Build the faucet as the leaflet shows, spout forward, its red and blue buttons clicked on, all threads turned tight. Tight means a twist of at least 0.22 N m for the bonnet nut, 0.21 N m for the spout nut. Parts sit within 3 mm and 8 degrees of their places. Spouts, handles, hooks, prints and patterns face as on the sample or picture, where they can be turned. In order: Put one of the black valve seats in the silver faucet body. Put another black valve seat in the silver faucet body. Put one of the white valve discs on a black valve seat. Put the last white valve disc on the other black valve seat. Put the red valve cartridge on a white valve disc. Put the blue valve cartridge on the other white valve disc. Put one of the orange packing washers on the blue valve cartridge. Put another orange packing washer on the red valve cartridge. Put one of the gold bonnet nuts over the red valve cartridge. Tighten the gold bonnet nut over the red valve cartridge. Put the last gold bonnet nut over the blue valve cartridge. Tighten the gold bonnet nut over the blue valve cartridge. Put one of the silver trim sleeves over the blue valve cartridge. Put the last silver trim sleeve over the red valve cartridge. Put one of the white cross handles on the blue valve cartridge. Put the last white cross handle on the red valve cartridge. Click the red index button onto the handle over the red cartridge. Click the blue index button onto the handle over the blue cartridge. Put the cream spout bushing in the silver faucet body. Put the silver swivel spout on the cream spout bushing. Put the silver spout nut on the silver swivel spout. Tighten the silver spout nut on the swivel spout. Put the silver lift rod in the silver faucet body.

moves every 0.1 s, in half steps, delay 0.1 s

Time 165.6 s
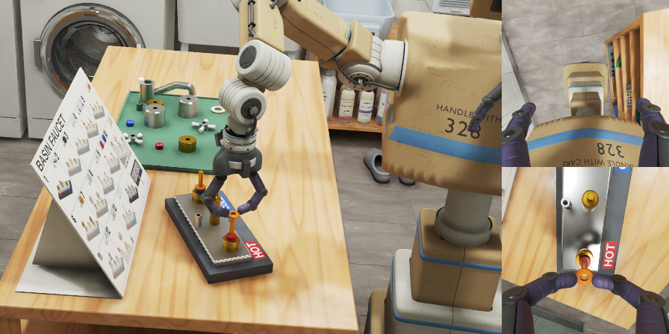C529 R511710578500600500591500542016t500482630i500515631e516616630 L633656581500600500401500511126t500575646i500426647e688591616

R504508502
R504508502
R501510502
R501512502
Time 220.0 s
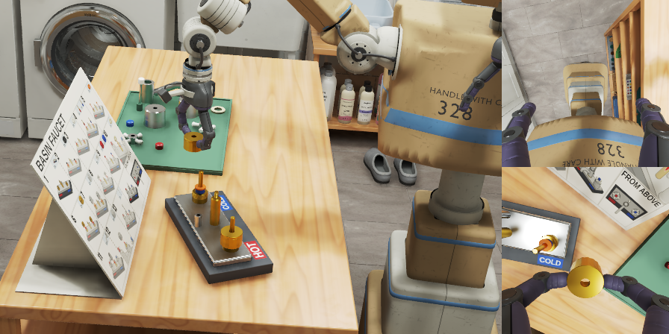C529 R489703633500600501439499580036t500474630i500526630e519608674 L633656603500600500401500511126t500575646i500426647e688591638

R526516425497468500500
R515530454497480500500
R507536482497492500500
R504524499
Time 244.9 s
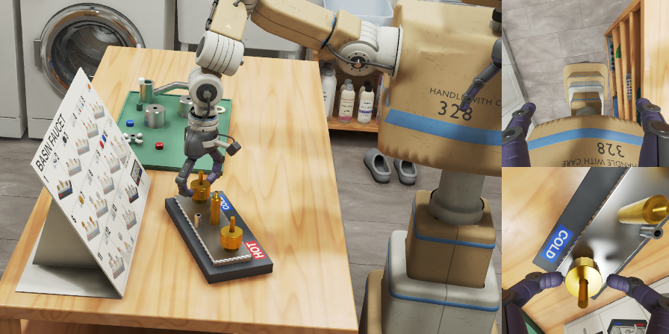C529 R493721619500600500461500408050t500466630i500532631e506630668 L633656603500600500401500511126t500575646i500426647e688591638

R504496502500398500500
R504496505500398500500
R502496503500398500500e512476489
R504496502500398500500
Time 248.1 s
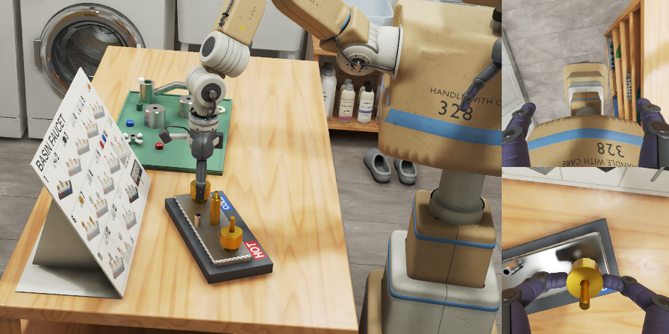C529 R493721620500600500520500598035t500473630i500525630e516614660 L633656603500600500401500511126t500575646i500426647e688591638

R503496500500606500500t500512495i500483492
R504494502500606500500
R504496502500606500500
R503496500500606500500
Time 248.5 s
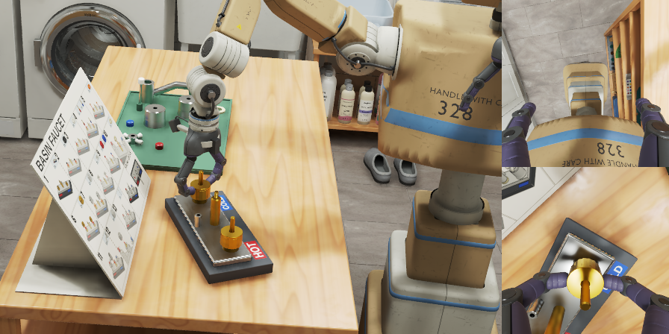C529 R493721620500600500584500554035t500474630i500525630e512618663 L633656603500600500401500511126t500575646i500426647e688591638

R503496500500604500500
R504496499498606501500
R502496499498606501500
R502496499499606498500
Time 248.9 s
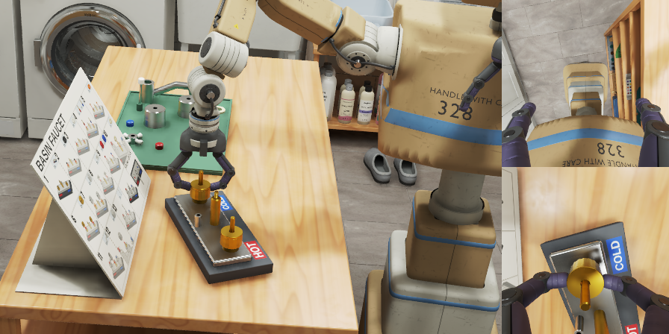C529 R493721620499600500598501479035t500474630i500525630e509623666 L633656603500600500401500511126t500575646i500426647e688591638

R502496499499604498500
R502496499500606500500
R502496499500600500500
R502496499500580500500
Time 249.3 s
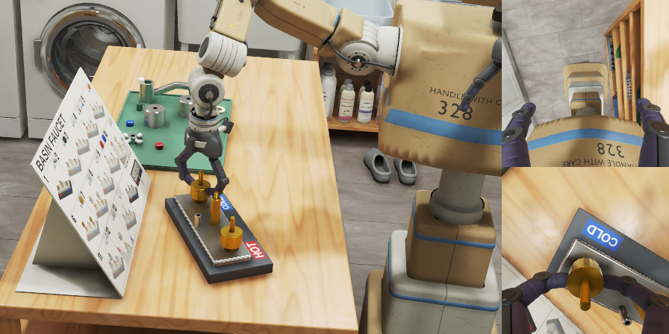C529 R493722620500600500563500422035t500474630i500525630e507627667 L633656603500600500401500511126t500575646i500426647e688591638

R502494499498556501500
R500494500498546501500
R500496500499542498500
R499496498500544500500
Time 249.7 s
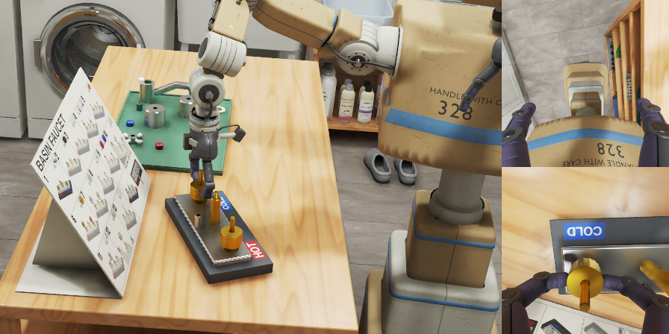C529 R493721620500600500525500403035t500474630i500525630e506630668 L633656603500600500401500511126t500575646i500426647e688591638

R499494498498544501500
R500494500498544501500
R500496500500544500500
R499496498500544500500
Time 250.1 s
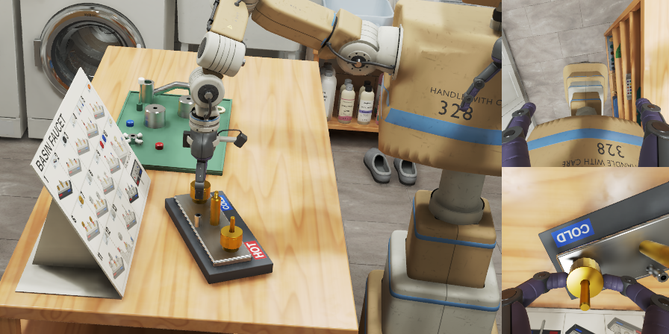C529 R493722620500600500488500401035t500474630i500525630e505631668 L633656603500600500401500511126t500575646i500426647e688591638

R499494498498544501500
R500494500498544501500
R500494500498542501500
R500494500498532501500e502496496
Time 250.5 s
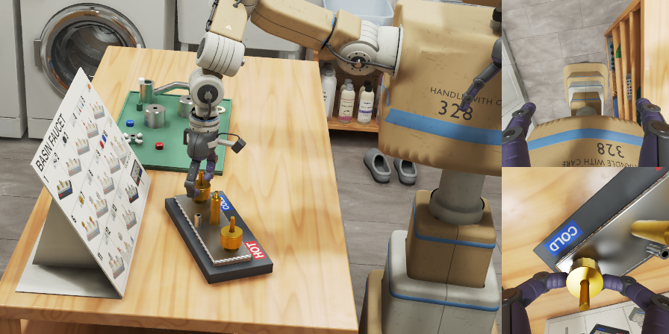C529 R493721619500600501457500410035t500474630i500525630e505633669 L633656603500600500401500511126t500575646i500426647e688591638

R500494500497520500500
R502496503500498500500
hold
hold
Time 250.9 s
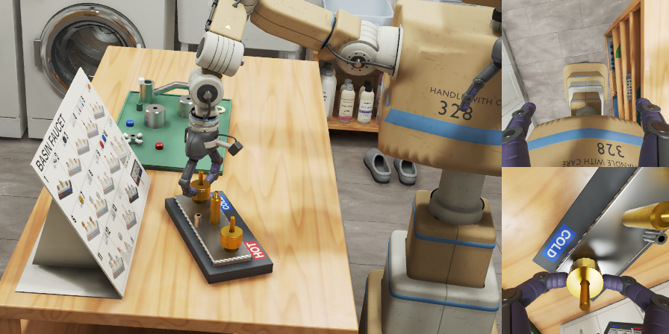C529 R493722619500600500453500412035t500474630i500525630e505632668 L633656603500600500401500511126t500575646i500426647e688591638

hold
hold
R501496502498508501500
R501496502498518501500t500514493i500480490e504492495
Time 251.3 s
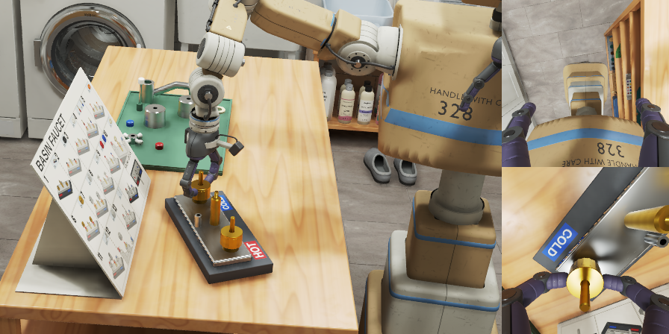C529 R493722619499600500451500413035t500474630i500525630e505632669 L633656603500600500401500511126t500575646i500426647e688591638

R501496502500522500500t500515493i500479490
R501496502500520500500
R501496502500514500500
hold
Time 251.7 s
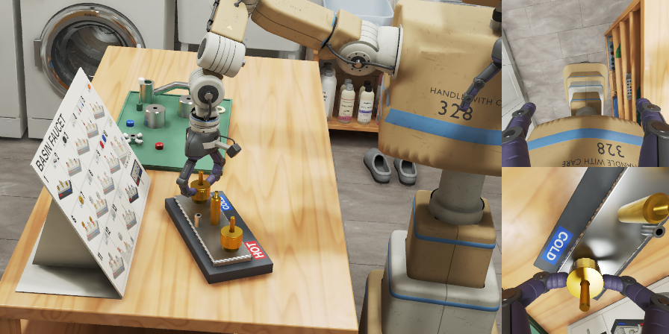C529 R493722619500600501440500420035t500474630i500525630e505631668 L633656603500600500401500511126t500575646i500426647e688591638

hold
R501496502498512501500t500516492i500477488
R501496502498520501500t500517492i500476488
hold
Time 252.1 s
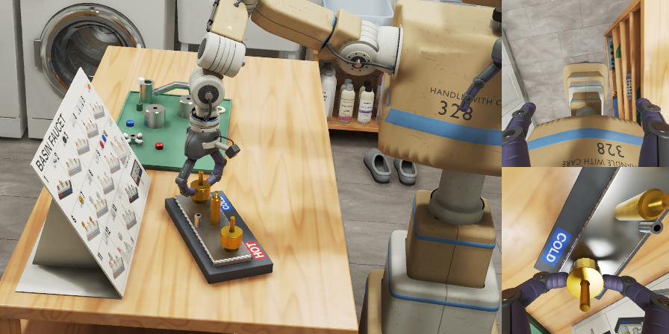C529 R493722619499600500435500424035t500474630i500525630e505632668 L633656603500600500401500511126t500575646i500426647e688591638

R501496502500506500500
hold
hold
R501496502497500500500t500509496i500487495
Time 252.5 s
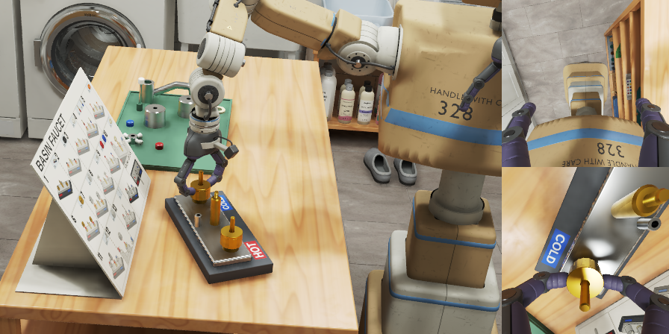C529 R493722619499600501434500425035t500474630i500525630e505632668 L633656603500600500401500511126t500575646i500426647e688591638

R501496502497498500500t500500499i500499500
R501496502500498500500t500498500i500502500
R501496502500496500500t500496500i500504500
R501496502500496500500t500494501i500507500
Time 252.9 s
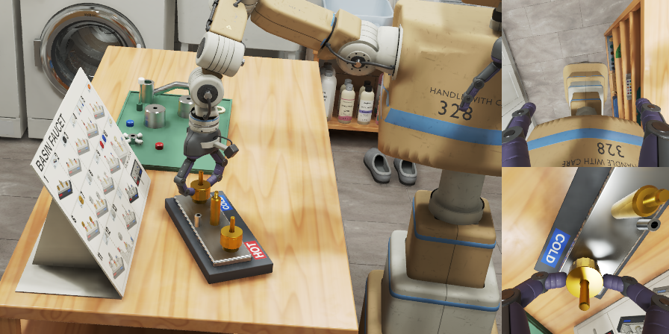C529 R493721619500600500435500424040t500471630i500527631e505632669 L633656603500600500401500511126t500575646i500426647e688591638

R502496503500496500500t500494502i500506501
Rt500497501
Rt500500499
Rt500501499
hold
R502492503t500499503i500506508
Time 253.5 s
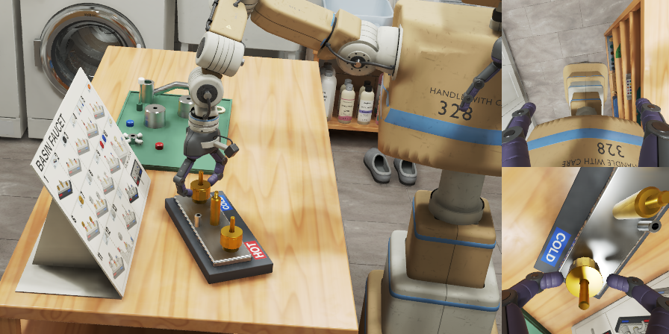C529 R493721619500600500437500423049t500467630i500533631e505631669 L633656603500600500401500511126t500575646i500426647e688591638

R502476503t500495508
R502458509t500494508e511472504
R491450534500498500500e517456525
R481454564i500500501e517458550
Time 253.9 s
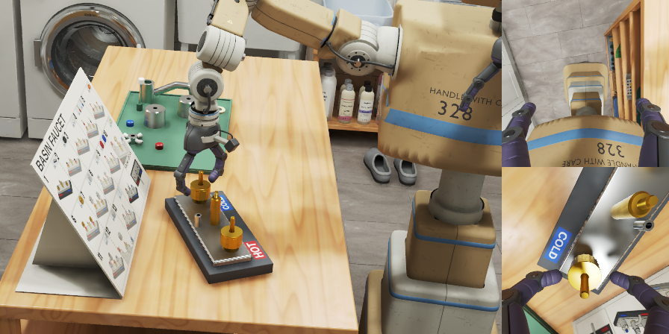C529 R493716621500600500437500423061t500461638i500539639e507626672 L633656603500600500401500511126t500575646i500426647e688591638

R472468589500498500500e514476568
R469484601e513490573
R467494605501498502500e516490571
R468496607501498502500
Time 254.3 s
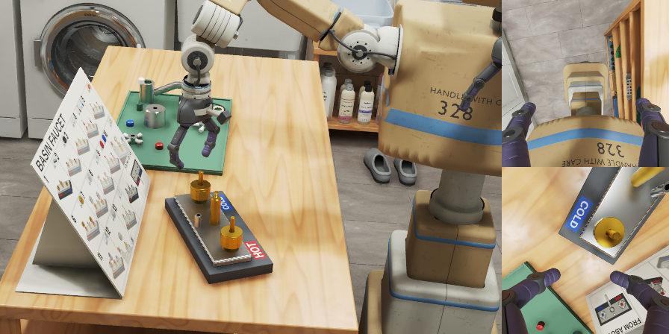C529 R485711642500600499438499421062t500460639i500539640e510622688 L633656603500600500401500511126t500575646i500426647e688591638

R467496605
R467498605503498500500
R465500607
R467502605500498500500
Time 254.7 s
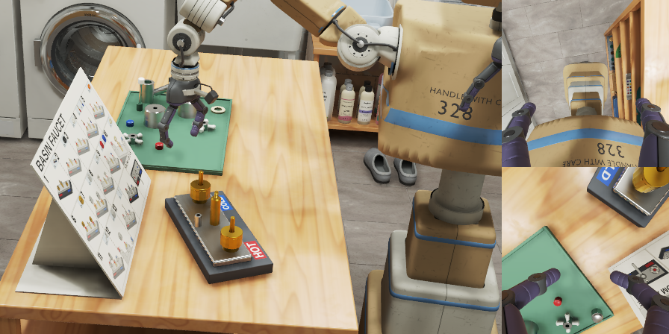C529 R478711662500600500439500421062t500460639i500539640e515620700 L633656603500600500401500511126t500575646i500426647e688591638

R467502605500498500500
R468504604501496502500
R467508603
R467510603
